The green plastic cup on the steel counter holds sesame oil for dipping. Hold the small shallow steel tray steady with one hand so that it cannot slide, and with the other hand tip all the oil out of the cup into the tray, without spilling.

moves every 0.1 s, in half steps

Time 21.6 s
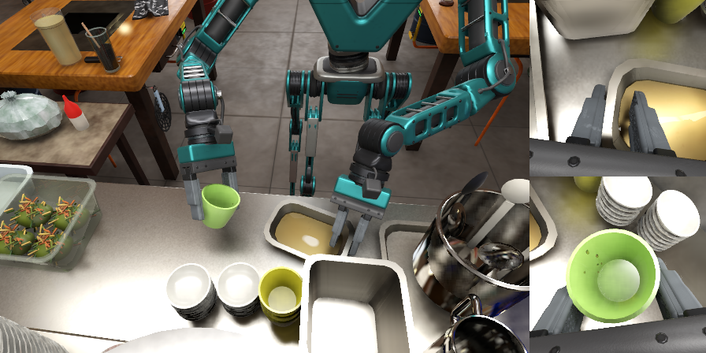C550 R471625335510571431427458447069e452605442 L531640323471577443411500546028e610599394

R462504515505532482500 L501474501
R462506515505532482500 L503464503500500500540
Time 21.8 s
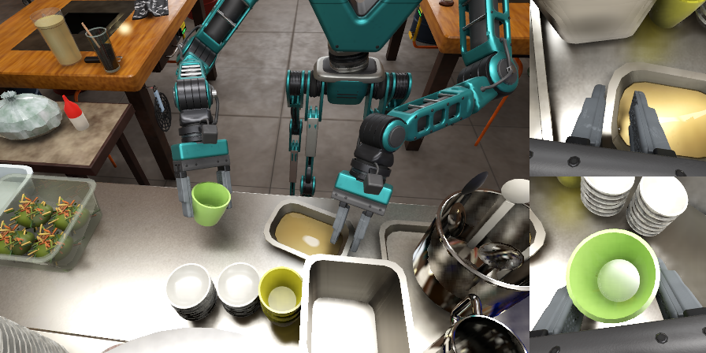C550 R468625337507572431420463453069e451606444 L531637323471577443411500546028e610598394

R460504516505532482500 L504450507500500500540
R459506518506530480500 L507440510500500500540
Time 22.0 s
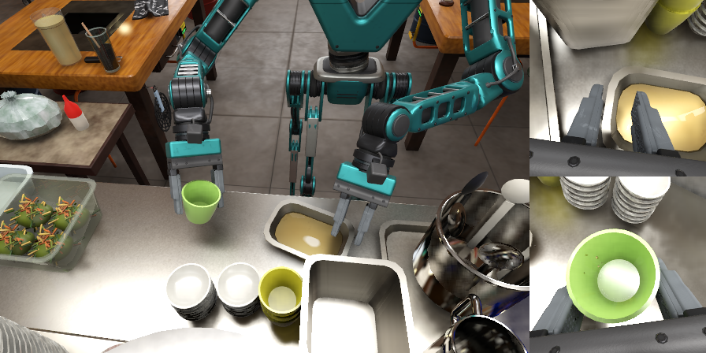C550 R462626339503573432410472466069e451606446 L532630324471577443411500546037e611596393

R459508518506530480500 L508436514500500500537
R459512518505532482500 L507442516
